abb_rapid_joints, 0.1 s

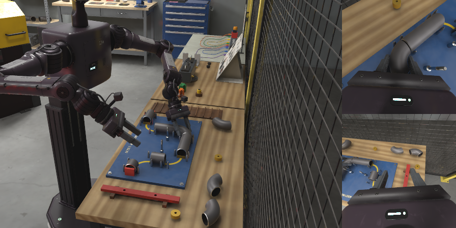R joints 80 90 -78 113 -42 6 -94, 556 -333 238, 66 38 -64, 50 -87 0, 63. L joints 61 53 -85 107 -35 -31 -88, 541 116 29, 54 -30 -79, -49 -87 0, 52. Torso joints 744. Base. Camera 1081 -1144 818, -39 80 -45, 89 45 2
T_ROB_R: MoveAbsJ [79.6,90.0,-77.7,112.6,-41.8,6.1,-94.3], vmax, fine, tool0;
T_ROB_R: g_MoveTo 63.1;
T_ROB_L: MoveAbsJ [60.5,52.7,-85.5,107.4,-34.7,-31.0,-87.6], vmax, fine, tool0;
T_ROB_L: g_MoveTo 52.0;
Set_torso [744.4];
Set_base [0.0,0.0,0.0];

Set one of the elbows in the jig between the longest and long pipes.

T_ROB_L: MoveAbsJ [60.5,52.7,-85.4,107.5,-34.6,-31.1,-87.6], vmax, fine, tool0;
T_ROB_L: g_MoveTo 42.2;
Set_base [0.0,0.1,0.0];
